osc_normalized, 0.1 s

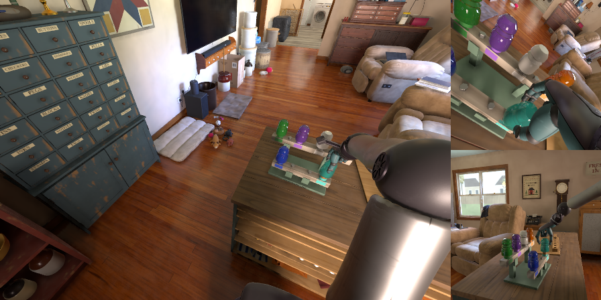R 659 -13 168, -1 -1 -100, 100 -5 -1, 49, tips 15 14 125, 24 78 126, 6 79 126, -10 40 65, -22 40 58. Base. Camera 18 188 734, 66 30 -69, 41 -91 0

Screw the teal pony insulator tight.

[-0.001, 0.001, 0.002, 0.001, -0.001, 0.207, 0.05, 0.000, 0.000, 0.000, 0.000, -0.018, 0.000, 0.000, -0.018, 0.000, 0.000, 0.000, 0.000, 0.000, 0.000, 0.000, 0.000, 0.000, 0.000]
